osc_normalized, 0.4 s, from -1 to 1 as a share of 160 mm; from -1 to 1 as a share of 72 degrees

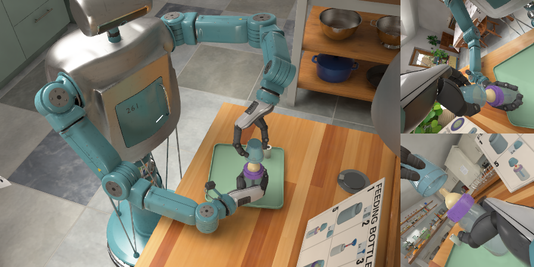R 532 91 73, -46 89 -1, 89 46 0, 13, tips 15 29 122, 20 64 124, 5 50 123. L 545 55 207, 38 -19 -90, 44 90 0, 45, tips 15 -14 124, 21 -75 125, 4 -73 125. Base. Camera 1025 -592 1067, -52 49 -70, 73 68 -6

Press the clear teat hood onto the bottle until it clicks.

[0.000, 0.000, 0.000, 0.000, 0.000, 0.000, 1.00, 0.000, 0.000, 0.000, 0.000, 0.000, 0.000, 0.000, 0.000, 0.000, -0.001, -0.011, -0.259, -0.016, -0.014, 0.000, 0.39, 0.012, -0.109, -0.044, -0.002, 0.072, -0.030, 0.004, 0.058, -0.019, 0.000, 0.000, 0.000]
